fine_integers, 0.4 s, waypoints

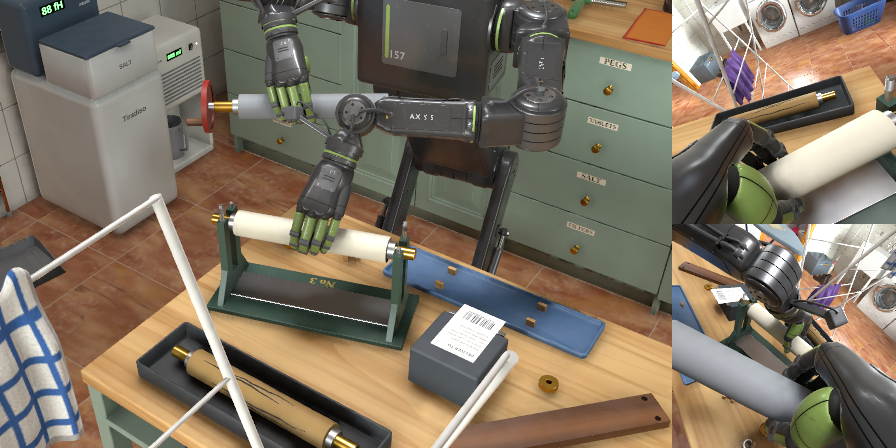R 387 -104 279, -11 22 -97, 89 45 0, 30, tips 15 24 124, 20 70 125, 4 68 125, -13 67 121, -28 72 109. L 581 -13 155, 5 -22 -97, -99 -15 -1, 36, tips 14 -21 124, 21 -73 125, 3 -72 125, -13 -72 122, -28 -74 109. Base. Camera 1578 539 1011, -72 -36 -59, -44 90 0
38662,-10370,27862,-15318,-24874,-1925,2999,1527,2439,12415,2005,7028,12532,427,6849,12491,-1258,6729,12110,-2757,7238,10939,58145,-1329,15512,22660,-19526,2728,3584,1383,-2141,12419,2053,-7273,12539,306,-7178,12512,-1321,-7163,12159,-2795,-7371,10889,0,0,0

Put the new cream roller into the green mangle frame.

38604,-10398,28078,-15338,-24900,-1888,1491,1695,5502,11406,1987,5203,12029,461,6236,12280,-1213,6231,11972,-2659,7144,10927,58023,-1218,11435,22680,-19540,2682,2097,1583,-6141,10819,1997,-4860,11792,407,-6023,12135,-1212,-6518,12023,-2708,-7098,10876,2,-2,2
